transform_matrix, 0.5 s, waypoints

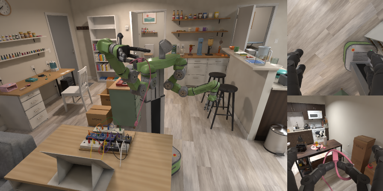R 494 -573 1619, 96 22 -14, 22 -97 1, 126, tips 18 -83 142, 18 82 143, -18 10 145, -18 -8 143. L 363 384 941, 0 0 -100, 0 -100 0, 126, tips 18 74 147, 18 -74 147, -18 -74 147, -18 74 147. Base. Camera 1138 -990 1775, -74 51 -43, 58 81 -4
right matrix: 0.137 0.224 0.965 0.494 0.045 -0.975 0.220 -0.573 0.990 0.014 -0.144 1.619; gripper: 0.126; thumb: 0.018 -0.083 0.142; index: 0.018 0.082 0.143; middle: -0.018 0.010 0.145; ring: -0.018 -0.008 0.143
left matrix: 1.000 -0.001 -0.002 0.363 -0.001 -1.000 0.001 0.384 -0.002 -0.001 -1.000 0.941; gripper: 0.126; thumb: 0.018 0.074 0.147; index: 0.018 -0.074 0.147; middle: -0.018 -0.074 0.147; ring: -0.018 0.074 0.147
base: 0.000 0.000 0.000

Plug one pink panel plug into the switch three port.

right matrix: 0.132 0.224 0.966 0.494 0.034 -0.975 0.221 -0.573 0.991 0.003 -0.137 1.628; middle: -0.018 -0.003 0.139; ring: -0.018 0.006 0.136
left matrix: 1.000 -0.001 -0.001 0.363 -0.001 -1.000 0.000 0.384 -0.001 0.000 -1.000 0.941
